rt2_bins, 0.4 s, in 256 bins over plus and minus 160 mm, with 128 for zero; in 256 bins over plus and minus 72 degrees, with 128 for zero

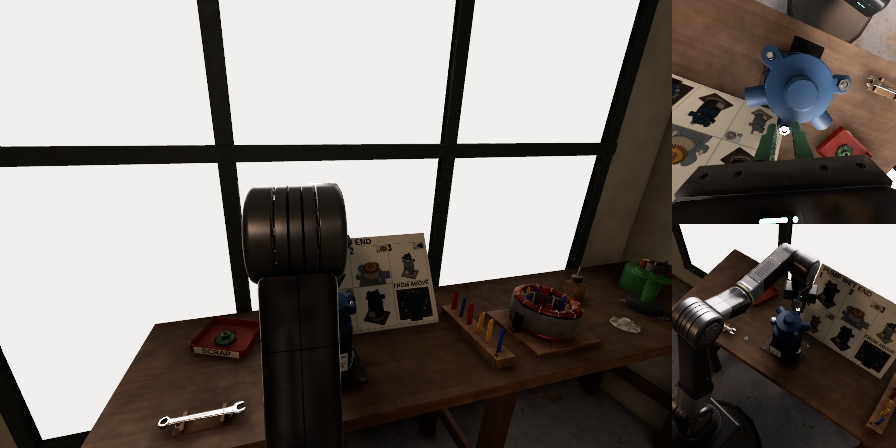R 565 -43 984, 0 0 -100, -54 84 0, 21. Base. Camera -76 -9 1350, 95 -9 -30, -10 -100 0

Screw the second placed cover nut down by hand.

0 128 129 128 128 128 149 206 128 128 128
